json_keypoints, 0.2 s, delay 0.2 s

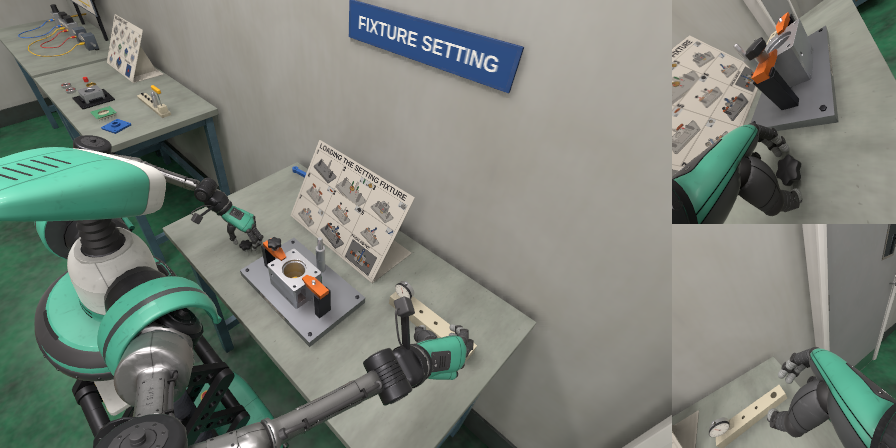R 436 -526 288, 59 49 -64, 64 -77 1, 44, tips 15 17 124, 24 76 125, 7 77 125, -10 40 66, -21 39 59. L 400 174 30, 1 0 -100, -53 85 0, 55, tips 15 -12 124, 24 -82 125, 7 -82 125, -10 -40 66, -21 -39 60. Base. Camera 8 -691 963, 50 53 -68, 73 -68 0
{"right": {"points": [365.5, -584.7, 365.2, 415.6, -501.4, 287.7, 457.1, -550.8, 288.3], "thumb": [15.0, 17.0, 124.4], "index": [23.5, 76.3, 124.9], "middle": [6.5, 76.6, 125.2], "ring": [-9.8, 40.2, 65.7], "little": [-21.5, 39.2, 59.4]}, "left": {"points": [399.2, 173.7, 149.8, 380.3, 206.1, 29.8, 419.9, 142.5, 29.8], "thumb": [15.0, -11.8, 124.2], "index": [23.9, -81.7, 125.4], "middle": [6.5, -81.8, 125.0], "ring": [-9.9, -40.1, 65.9], "little": [-21.5, -39.2, 59.5]}, "base": [0.0, 0.0, 0.000]}

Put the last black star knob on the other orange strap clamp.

{"right": {"points": [365.6, -584.7, 365.1, 415.6, -501.4, 287.6, 457.2, -550.8, 288.2], "thumb": [15.1, 16.8, 124.4], "index": [23.5, 76.7, 125.4], "middle": [6.5, 76.3, 125.3], "ring": [-9.8, 39.8, 65.5], "little": [-21.1, 39.2, 59.4]}, "left": {"points": [399.2, 173.6, 148.5, 382.1, 203.3, 28.5, 418.3, 145.2, 28.5], "thumb": [15.0, -15.8, 124.2], "index": [23.9, -77.7, 125.5], "middle": [6.5, -77.8, 125.0], "ring": [-10.0, -40.3, 65.6], "little": [-20.8, -39.3, 59.1]}, "base": [0.1, 0.0, 0.000]}
